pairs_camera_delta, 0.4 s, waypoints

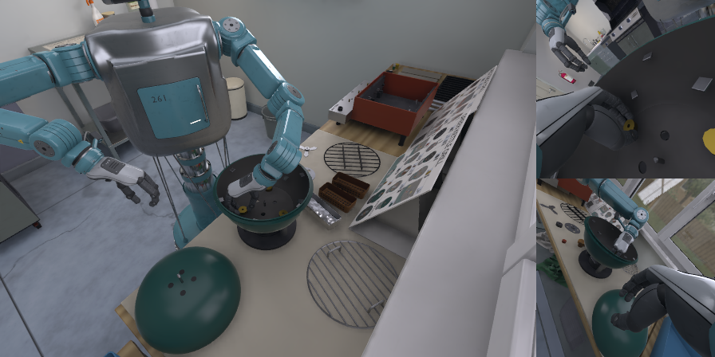R -313 53 683, 15 73 66, 97 3 -25, 33, tips 15 23 124, 23 71 125, 7 71 125. L -71 87 776, -1 74 67, 99 -7 9, 17, tips 16 -32 123, 24 -64 124, 6 -65 125. Base. Camera 1492, -5 -73 -68

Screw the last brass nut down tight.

R: position x=+0 y=-1 z=+0 grip=-1 thumb thumb_x=+0 thumb_y=+0 thumb_z=+0 index index_x=+0 index_y=+0 index_z=+0 middle middle_x=+0 middle_y=+0 middle_z=+0 | L: position x=-1 y=+0 z=+0 rotation rx=+0.0 ry=+1.4 rz=+1.2 grip=-15 thumb thumb_x=+0 thumb_y=-12 thumb_z=-3 index index_x=-1 index_y=+5 index_z=-1 middle middle_x=+0 middle_y=+6 middle_z=-2 | base forward=+0 left=+0 turn_left=+0.0
